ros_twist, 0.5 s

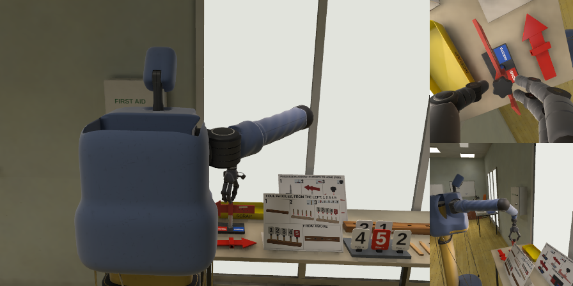R 732 -275 205, 0 1 -100, -89 46 0, 48, tips 0 -36 176, 15 35 178, -15 35 178. Base. Camera -1218 -273 1040, 97 5 -25, 5 -100 1

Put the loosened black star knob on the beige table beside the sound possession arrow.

twist: {linear: {x: -0.005, y: -0.003, z: 0.001}, angular: {x: 0.00, y: 0.00, z: -1.78}}
gripper: {position: 0.049}
thumb: {thumb_x: 0.000, thumb_y: 0.000, thumb_z: 0.000}
index: {index_x: 0.000, index_y: 0.000, index_z: 0.000}
middle: {middle_x: 0.000, middle_y: 0.000, middle_z: 0.000}
cmd_vel: {linear: {x: 0.000, y: 0.000}, angular: {z: 0.000}}
